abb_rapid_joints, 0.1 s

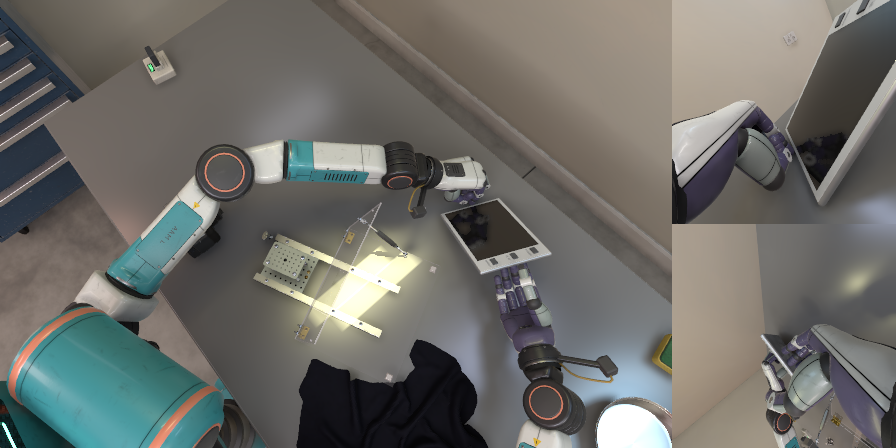R joints 92 62 -80 89 -43 32 -73, 692 -200 131, 41 85 32, 43 13 -89, 56, tips 15 15 122, 22 93 122, 4 80 123, -13 81 119, -28 82 106. L joints 112 14 -118 58 115 -17 7, 790 -33 8, 23 -31 -92, -80 48 -36, 0, tips 22 -44 80, 19 -42 116, 6 -36 87, -9 -31 78, -20 -32 71. Torso joints 246. Camera 362 -181 886, 18 32 -93, 76 -64 -8
T_ROB_R: MoveAbsJ [92.4,61.9,-79.6,89.1,-42.6,32.1,-73.0], vmax, fine, tool0;
T_ROB_R: g_MoveTo 56.2;
T_ROB_R: Set_thumb [14.5,15.2,122.1];
T_ROB_R: Set_index [21.9,92.7,122.0];
T_ROB_R: Set_middle [3.9,80.1,122.7];
T_ROB_R: Set_ring [-12.7,80.8,119.3];
T_ROB_R: Set_little [-27.9,82.3,106.3];
T_ROB_L: MoveAbsJ [111.5,14.4,-118.2,58.0,115.4,-16.7,6.9], vmax, fine, tool0;
T_ROB_L: g_MoveTo 0.0;
T_ROB_L: Set_thumb [21.6,-44.4,80.1];
T_ROB_L: Set_index [19.2,-41.6,115.7];
T_ROB_L: Set_middle [5.9,-36.3,86.9];
T_ROB_L: Set_ring [-8.9,-31.3,78.4];
T_ROB_L: Set_little [-19.6,-32.3,70.9];
Set_torso [245.7];

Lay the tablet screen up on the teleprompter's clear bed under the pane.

T_ROB_R: MoveAbsJ [98.2,63.6,-87.2,94.7,-50.8,23.6,-58.7], vmax, fine, tool0;
T_ROB_R: g_MoveTo 51.2;
T_ROB_R: Set_index [20.8,81.6,123.1];
T_ROB_R: Set_middle [3.9,80.6,122.9];
T_ROB_R: Set_ring [-12.7,81.3,119.3];
T_ROB_R: Set_little [-27.9,82.3,106.5];
T_ROB_L: MoveAbsJ [111.1,14.1,-118.3,57.9,115.3,-16.7,6.9], vmax, fine, tool0;
T_ROB_L: Set_thumb [21.3,-44.8,79.9];
T_ROB_L: Set_index [18.9,-40.2,115.1];
T_ROB_L: Set_middle [6.6,-36.6,87.1];
T_ROB_L: Set_ring [-9.0,-31.1,77.9];
T_ROB_L: Set_little [-19.4,-32.3,71.7];
